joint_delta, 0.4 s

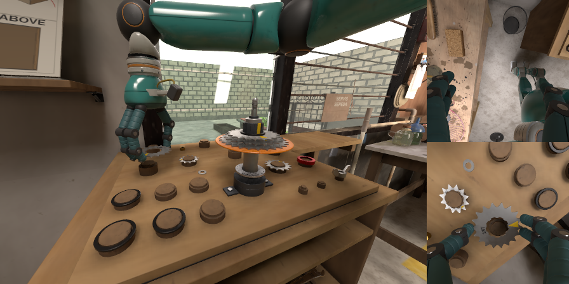R joints 106 50 -72 95 92 -89 -59, 517 -86 78, -2 1 -100, -60 80 2, 70, tips 0 -45 146, 12 41 147, -12 41 147. L joints 59 137 -7 111 -39 102 -63, 301 367 361, 0 0 -100, 0 -100 0, 126, tips 0 75 145, 12 -74 147, -12 -74 147. Torso joints 405. Base. Head -30 16. Camera 180 -47 181, 83 -48 -27, -50 -87 0

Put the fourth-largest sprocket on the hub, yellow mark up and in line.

R559637541654609414407485t500505500i500496500m500495500 L502502501498501502499500 T499 B500500500
